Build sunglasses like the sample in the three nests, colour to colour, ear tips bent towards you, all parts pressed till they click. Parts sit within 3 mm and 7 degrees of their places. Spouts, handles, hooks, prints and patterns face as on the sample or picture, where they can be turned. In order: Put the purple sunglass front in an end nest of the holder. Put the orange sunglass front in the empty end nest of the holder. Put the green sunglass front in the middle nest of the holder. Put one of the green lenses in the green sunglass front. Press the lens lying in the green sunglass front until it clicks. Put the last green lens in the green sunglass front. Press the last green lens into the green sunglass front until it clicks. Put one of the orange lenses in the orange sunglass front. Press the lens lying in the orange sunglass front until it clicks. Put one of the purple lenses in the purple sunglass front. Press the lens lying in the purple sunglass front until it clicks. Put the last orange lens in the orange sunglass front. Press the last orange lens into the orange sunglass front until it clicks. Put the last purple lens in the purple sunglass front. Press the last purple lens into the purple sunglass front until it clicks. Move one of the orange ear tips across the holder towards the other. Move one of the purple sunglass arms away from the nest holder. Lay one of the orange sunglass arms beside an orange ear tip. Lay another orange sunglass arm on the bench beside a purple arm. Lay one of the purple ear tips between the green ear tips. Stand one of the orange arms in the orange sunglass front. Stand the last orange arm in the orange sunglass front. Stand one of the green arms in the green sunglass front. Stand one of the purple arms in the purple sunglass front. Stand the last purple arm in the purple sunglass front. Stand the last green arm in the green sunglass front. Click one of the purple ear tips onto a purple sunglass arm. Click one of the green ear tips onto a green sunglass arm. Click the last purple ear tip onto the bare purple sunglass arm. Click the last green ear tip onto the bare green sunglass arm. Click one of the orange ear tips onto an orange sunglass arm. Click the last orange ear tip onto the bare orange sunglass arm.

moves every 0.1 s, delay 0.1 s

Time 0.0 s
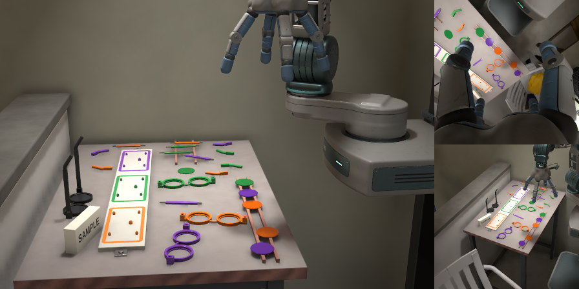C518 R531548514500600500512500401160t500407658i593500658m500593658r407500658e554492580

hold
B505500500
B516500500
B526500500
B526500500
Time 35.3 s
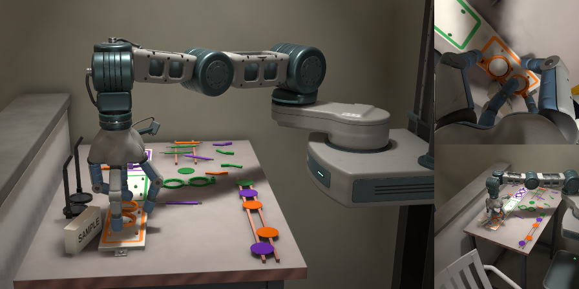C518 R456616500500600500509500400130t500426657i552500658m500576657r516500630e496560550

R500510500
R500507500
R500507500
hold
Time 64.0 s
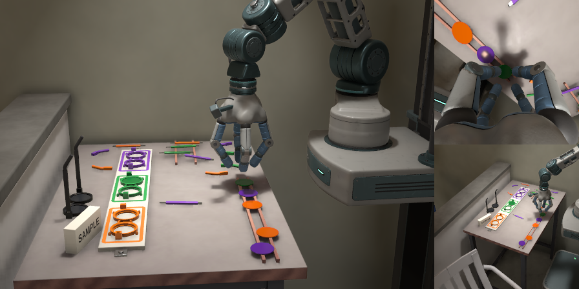C518 R518610555499600500490500600037t500472657i528500657m500528657r472500657e566504590

Re498498502
hold
hold
hold
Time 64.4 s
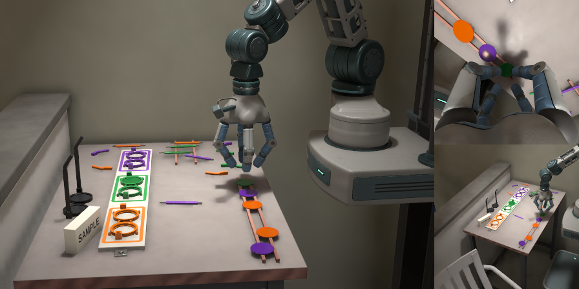C518 R519611555500600500492500600037t500472657i528500657m500528657r472500657e566504591

R500501500
R500509500
R500516501e488501497
R501518501e486501497
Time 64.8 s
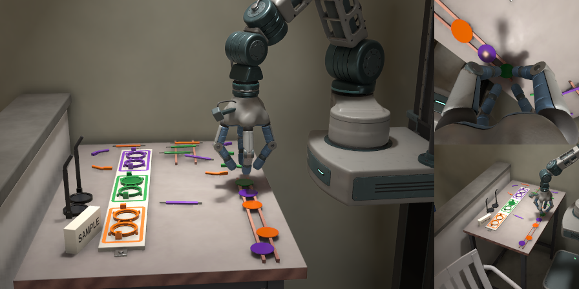C518 R519614555500600500491500600037t500472657i528500657m500528657r472500657e563504590

R500516500e488501497
R501513500e491503496
R500510500e493502497
R500506501
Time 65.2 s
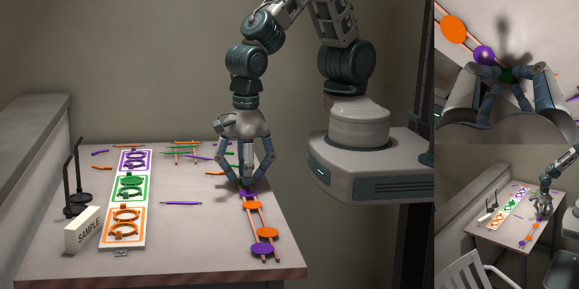C518 R519620555500600500491500600037t500472657i528500657m500528657r472500657e559505589

R500502500
hold
hold
Rt500510500i490500500m500490500r510500500
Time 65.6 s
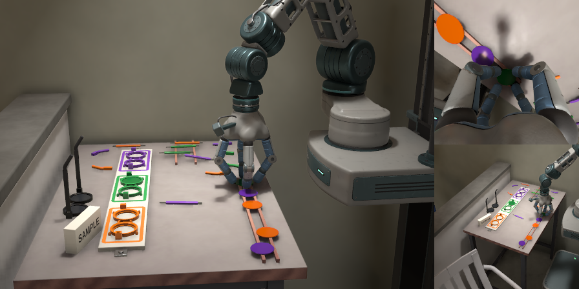C518 R519620555500600500491500600037t500472657i528500657m500528657r472500657e559505589

Rt500503499i496500499m500496499r504500499
Rt500504498i493500497m500493497r507500497
Rt500506497i491500496m500490496r509500496
Rt500507498i491500497m500490497r509500497
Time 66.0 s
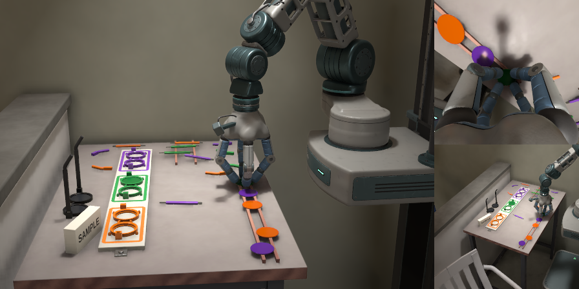C518 R519620555500600500491500600024t500478656i522500656m500521656r479500655e559505589

R500500500
hold
hold
R498493500m500493497e496495503
R493486498500498500500e494491506
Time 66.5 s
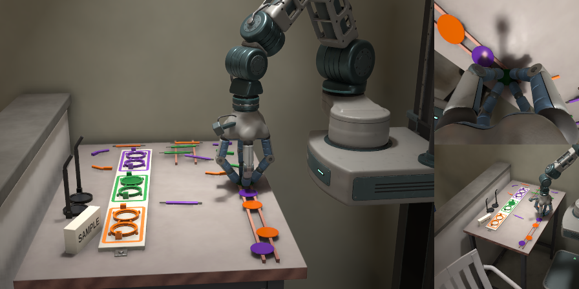C518 R519620555500600500491500600023t500479657i521500657m500521657r479500656e558504589

R479486495500495500500e483494502
R464491491501491500500
R450496487501487500500
R443498486500486500500
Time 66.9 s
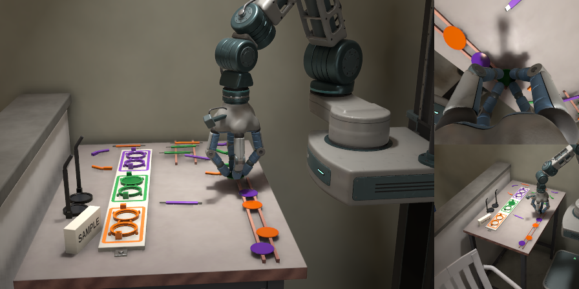C518 R508615552500600500482500598023t500479657i521500657m500521657r479500656e548504587

R440499486500485500500
R440499486500485500500
R440499485500485501500
R441498485500485501500
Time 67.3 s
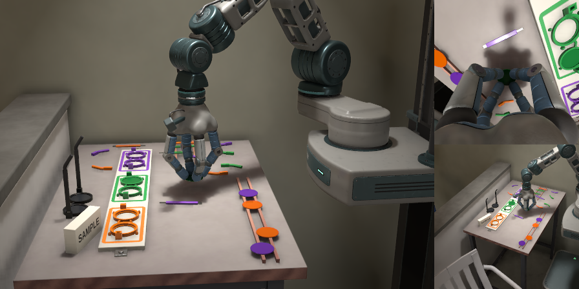C518 R483614547501600500461500592023t500479657i521500657m500521657r479500656e530511581

R443499486500486501500e462522484
R448499487500487501500e466523485
R461499491499490501500
R474499493499493501500
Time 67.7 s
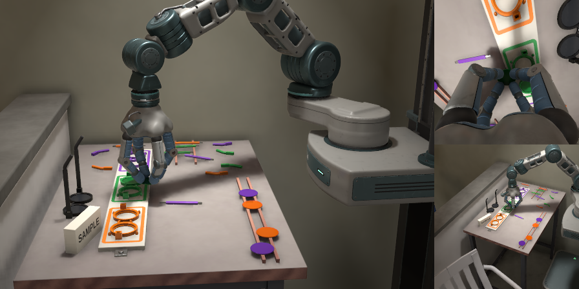C518 R461614541501600500444500583023t500479657i521500657m500521657r479500656e516520574

R485499497
R493500498500498501500
R497500499
hold
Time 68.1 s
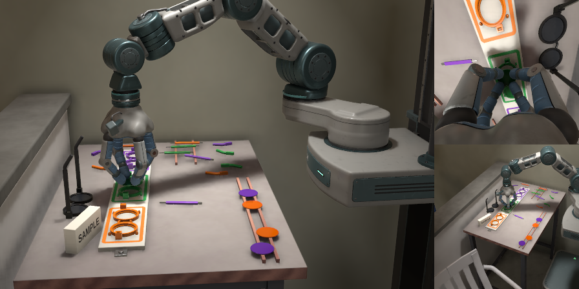C518 R455613540500600500440500580023t500479657i521500657m500521657r479500657e513521573

hold
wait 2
R500504500
R500508500
R500510501
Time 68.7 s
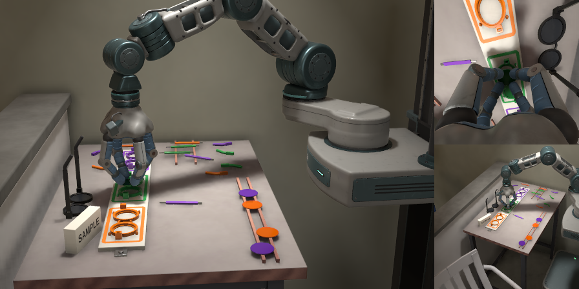C518 R455614540500600500440500580023t500479657i521500657m500521657r479500657e513522573

R500509501
hold
hold
R500500499
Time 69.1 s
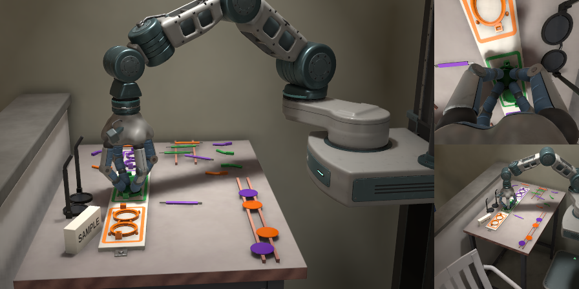C518 R455617540500600500440500580023t500479657i521500657m500521657r479500657e512523573

hold
hold
Rt500504498i494500497m500494497r506500497
Rt500500499i498500499m500499499r502500499
Rt500497500i503500500m500504500r496500500
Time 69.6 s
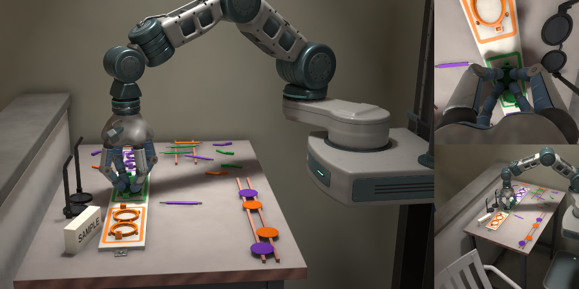C518 R455618540500600500440500580023t500478656i521500656m500521657r479500656e512523573

Rt500495501i505500501m500506501r494500501
hold
hold
hold
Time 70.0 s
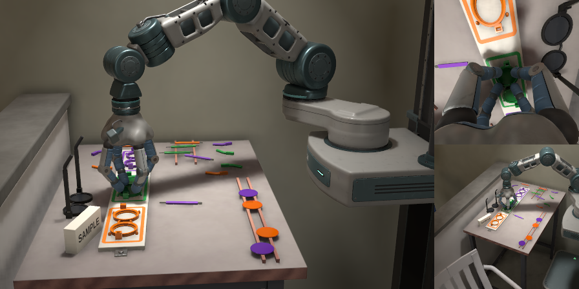C518 R455617540500600500440500580033t500474657i526500657m500526657r474500657e512523573

R500499500
hold
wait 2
Rt500510500i490500500m500490500r511500500
Rt500504498i493500497m500493497r507500497
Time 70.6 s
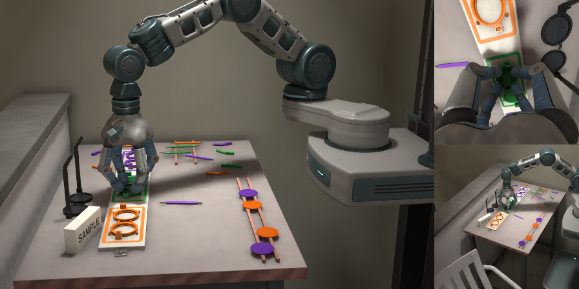C518 R455617540500600500440500580031t500475657i525500657m500525658r475500657e512523573

Rt500503500i496500500m500496500r504500500
Rt500504500i496500500m500495500r504500500
Rt500502501i498500501m500498501r502500501
Rt500504501i497500501m500496501r503500501
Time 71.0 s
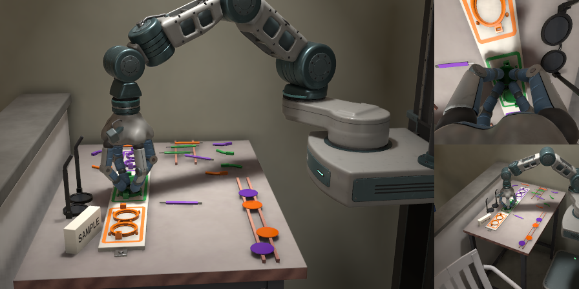C518 R455617540500600500440500580017t500481657i518500657m500518657r482500657e512523573

Rt500504498i494500497m500494497r506500497
Rt500511494i484500491m500483491r516500491
Rt500503499i495500498m500495498r505500498
Rt500505498i492500496m500491496r509500496
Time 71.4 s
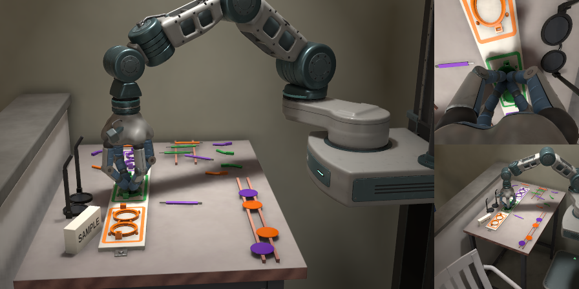C518 R455617540500600500440500580005t500487655i512500654m500511655r488500654e512523573

Rt500499501i501500501m500500501r499500501
Rt500496502i505500503m500505502r495500503
Rt500498501i501500501m500501500r498500501
Rt500501500i498500499m500497499r502500499
Rt500506497i491500495m500490495r509500495
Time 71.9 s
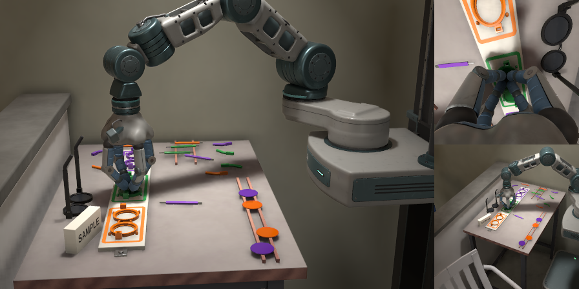C518 R455617540500600500440500580008t500485656i513500656m500513656r487500656e512523573

Rt500506497r509500495
Rt500497502i504500502m500504502r496500502
R500501500t500498501i501500501m500501501r499500501
R500503500
R501504500t500498501i503500502m500503502r497500502
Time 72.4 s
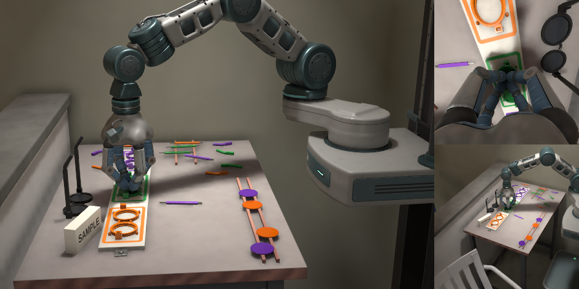C518 R455618540500600500440500580008t500486656i513500656m500513656r487500656e512523573

R501504500i503500502r497500502
R500505501m500503501
R500506501m500503501
Rm500504501
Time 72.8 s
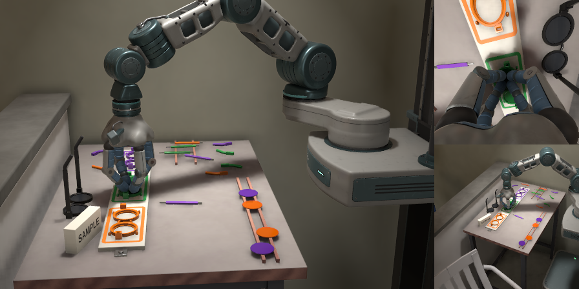C518 R455618540499600500440500580009t500485657i514500657m500513656r486500657e512523573

R500504501t500498501i503500501r497500501
R500502501m500504502
R500499500t500498502i503500502r497500502
R500495500r497500502
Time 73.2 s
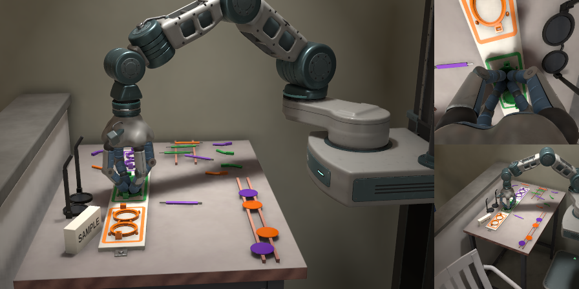C518 R455618540500600500440500580012t500484657i516500657m500516657r484500657e512523573

R500490500i501500501m500503501r499500501
R500485500t500500499i499500500m500499500
R500486500t500501499i499500499r501500499
Ri499500499m500498499
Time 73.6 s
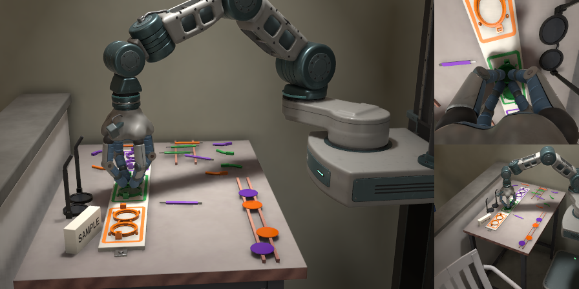C518 R455613540500600500440500580014t500484658i517500658m500517658r483500658e513521573

Rr501500499
hold
hold
R509500498500496500500t500488500i512500500m500512500r488500500
R520499495500491500500
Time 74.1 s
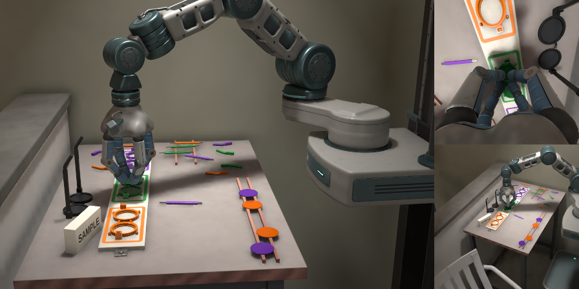C518 R455613540500600500439500580013t500484658i516500657m500516657r484500657e514520573

R535498492500485500500
R545498489500481500500
R552498487500478500500e533486502
R556498486500476499500e533486503
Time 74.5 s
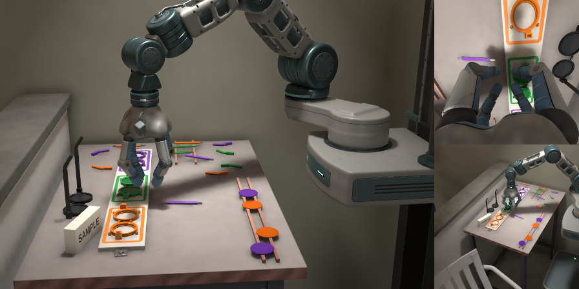C518 R470613536499600500423500564036t500472658i527500658m500527657r473500657e525514574

R558497486501475499500e534486502
R558498486501474499500
R558498486500474499500
R557498486500475499500
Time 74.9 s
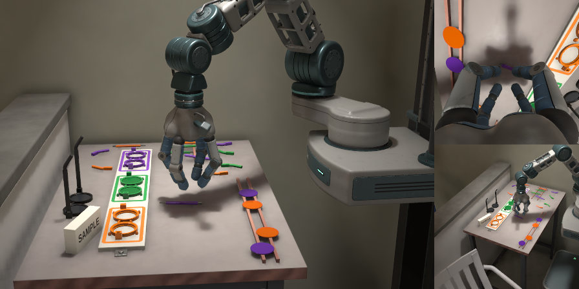C518 R494612530499600500405499532036t500472658i528500658m500528657r472500657e539508575

R554498487500477499500
R550498488500479499500
R537498490500484499500
R524499494500489499500
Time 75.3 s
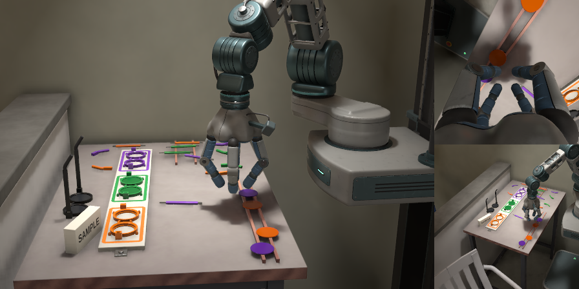C518 R516611525499600500400499500036t500472658i528500658m500528657r472500657e547504575

R513500497500494499500
R507500498500497500500
R503500499500499500500
hold
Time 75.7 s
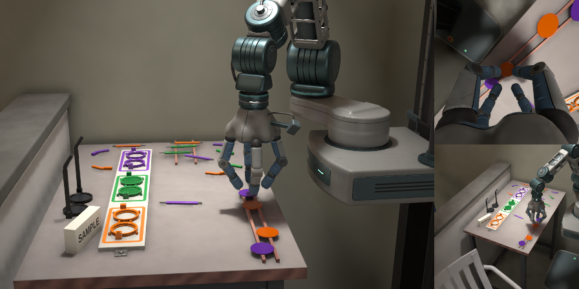C518 R521611523500600500400500491036t500472658i528500658m500528657r472500657e549504575

hold
hold
hold
R500508500
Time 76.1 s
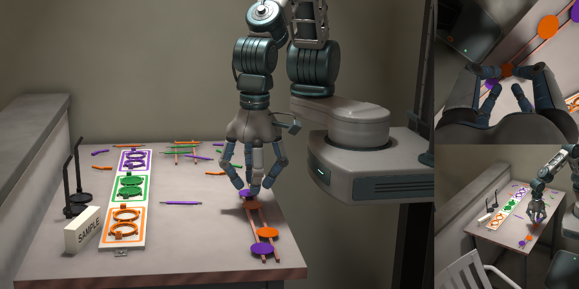C518 R521611523500600500400500491036t500472658i528500658m500528657r472500657e549504575

R500517500
R500519500
R499516500
R500512500
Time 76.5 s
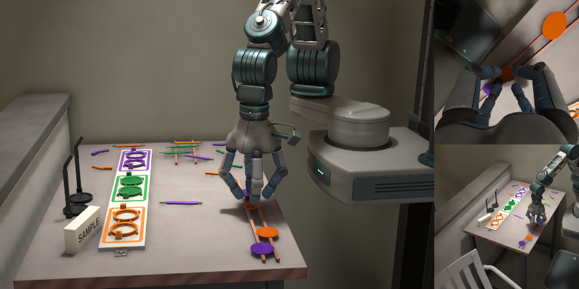C518 R521617523500600500400500492036t500472658i528500658m500528657r472500657e547506572

R500510500
R500506499
hold
hold
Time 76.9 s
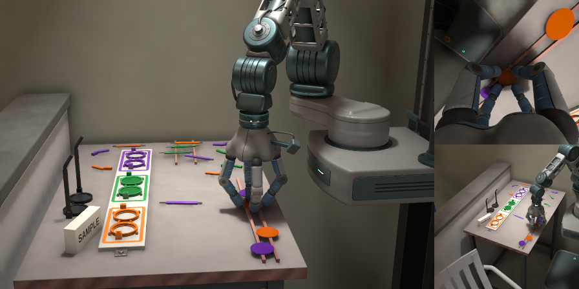C518 R521620523500600500400500492036t500472658i528500657m500528657r472500657e546507571

hold
Rt500505500i495500500m500495500r510500500
R500499500
Rt500506500i499500500m500495500r505500500
Rt500502499i496500498m500497499r503500498
Rt500506497i490500496m500491496r508500496
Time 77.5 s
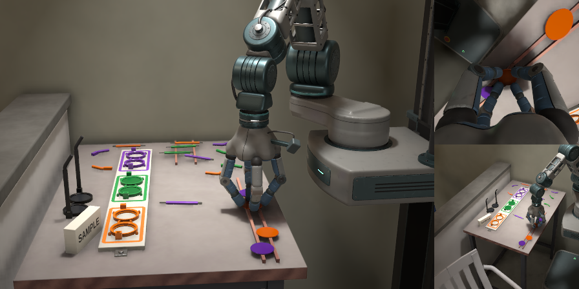C518 R521620523500600500400500492027t500477658i525500658m500523658r479500658e546507571

Rt500507497i488500496m500490496r510500496
Rt500506498
R499496500t500503499i493500498m500494498r505500498
R497489500i492500497m500493497r506500497
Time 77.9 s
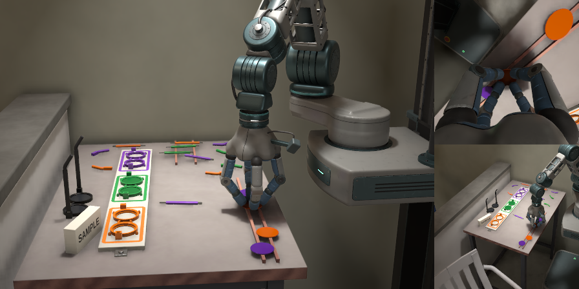C518 R521620523500600500400500492023t500479657i522500657m500521657r481500657e546506571

R486485497500503500500
R471489493500508500500
R456495489500512500500
R446498488500513500500
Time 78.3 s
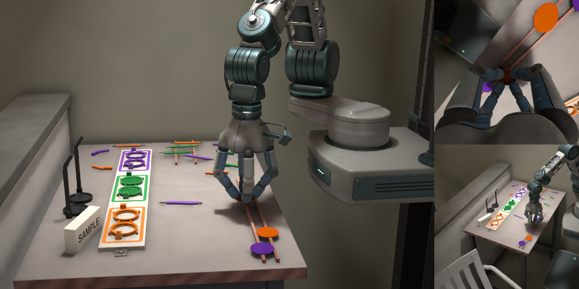C518 R513615521500600500400500499023t500479657i522500657m500521657r480500657e541507570

R441498487500514500500
R440498486500515500500t500504499r507500497
R440499486500515501500t500504498i491500496m500492496
R440499486500515501500
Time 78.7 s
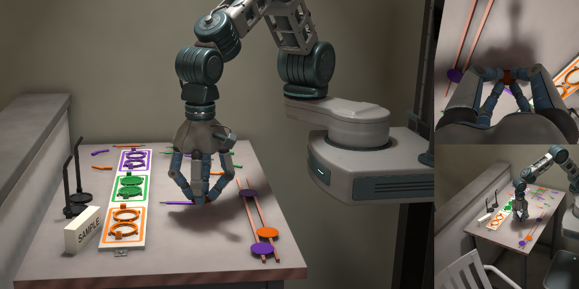C518 R489614516501600500402501519023t500479657i522500657m500521657r481500657e526514563

R442499487500515501500
R445499487500514501500
R455499490500512501500e473519485
R468499493499508501500e481515491
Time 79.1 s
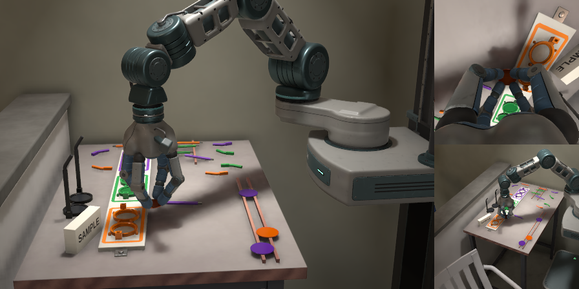C518 R465614510501600501408500539023t500479656i522500657m500521657r481500657e512522555

R480499496499505501500e489511496
R489499497e494506497
R495500498500501501500e498503498
Re500500499
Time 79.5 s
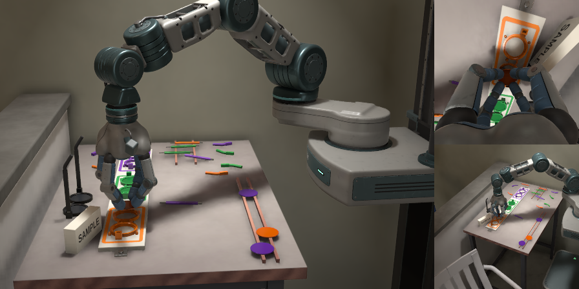C518 R458614509500600500411500545023t500479656i522500657m500521657r481500657e509526554

hold
hold
hold
hold
R500504500
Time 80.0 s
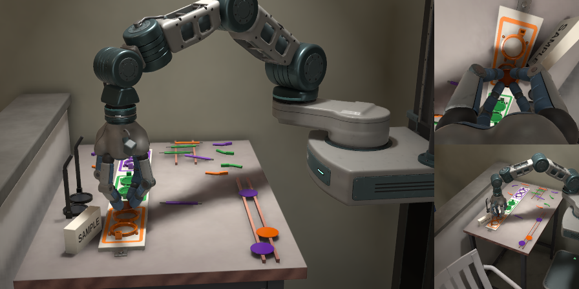C518 R457613508500600500411500545023t500479656i522500657m500521657r481500657e509525554

R500508500
R500510500
R500509500
hold
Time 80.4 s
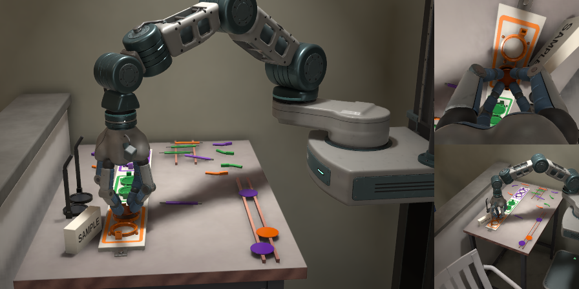C518 R457617508500600500411500545023t500479656i522500657m500521657r481500657e508527553

R500502500
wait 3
Ri492500497m500493497r506500497
Rt500500499i497500499m500498499r501500499
Rt500496501i502500500m500503500r495500500
Rt500494501i504500500m500505500r493500501
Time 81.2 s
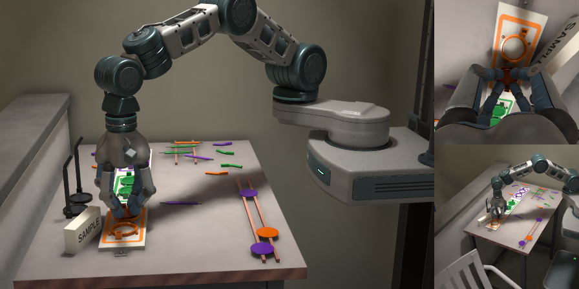C518 R457618508500600500411500545023t500479656i522500657m500521657r480500656e508527553

Rm500506501r493500501
Rm500503501r496500501
hold
R500499500
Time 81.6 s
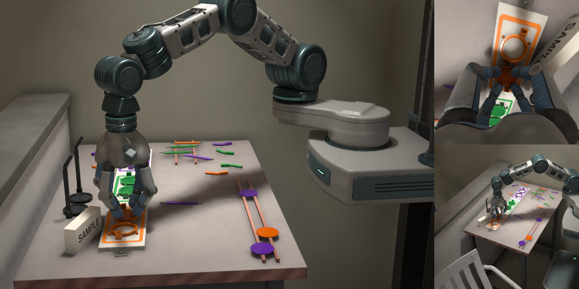C518 R457618508500600500411500545034t500473657i526500657m500526658r474500657e508527553

hold
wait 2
Rt500511500i490500500m500490500r511500500
Rt500505498i493500498m500492497r507500497
Rt500503500i497500500m500496500r504500500
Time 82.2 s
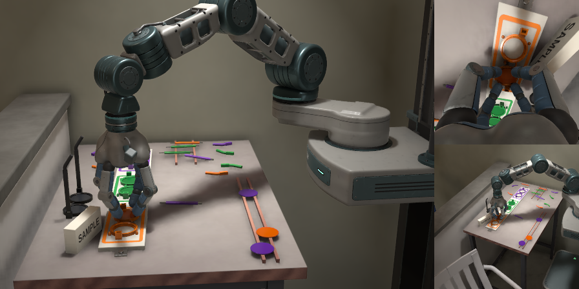C518 R457617508500600500411500545025t500478658i523500657m500523658r478500658e508527553

Rt500504500i496500500m500495500r505500500
Rt500502501i498500501m500498501r502500501
Rt500504501i497500501m500496501r504500501
Rt500503499i495500498m500494498r505500498
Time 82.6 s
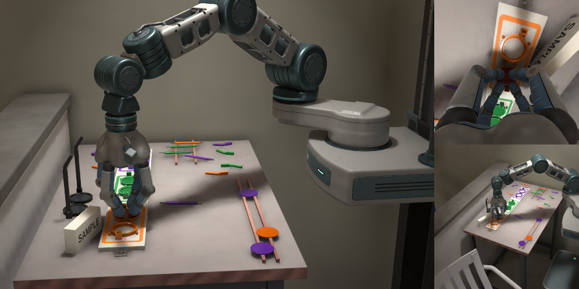C518 R457617508500600500411500545016t500482657i518500657m500517657r482500657e508527553

Rt500510495i485500492m500484492r515500492
Rt500501500i499500500m500501500r501500500
Ri502500502m500504502r497500502
hold
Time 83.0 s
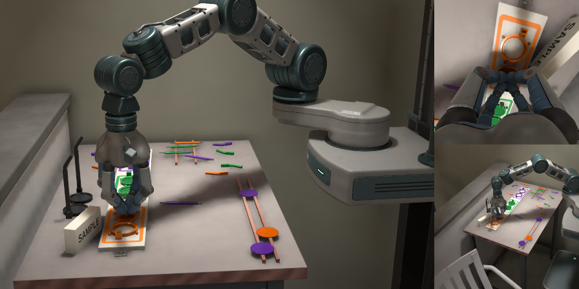C518 R457617508500600500411500545007t500486656i513500655m500512656r488500655e508527553

hold
hold
R500501500
R500502500
R500504500
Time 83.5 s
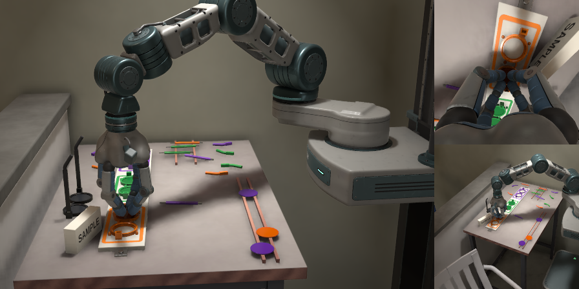C518 R457618508500600500411500545012t500484658i515500657m500516658r485500657e508527553

R501505500
R501506500
hold
R500506501
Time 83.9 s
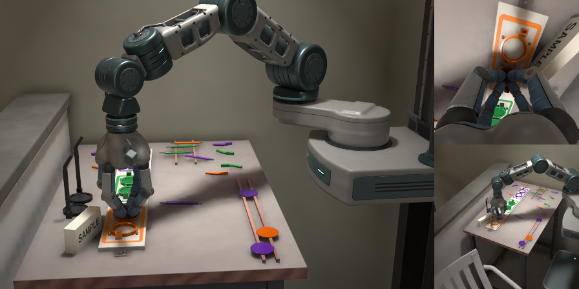C518 R458618508499600500411500545012t500484657i515500657m500516657r485500657e508527553

R500505501
R500503501
R500500500
R500495500
R500490500
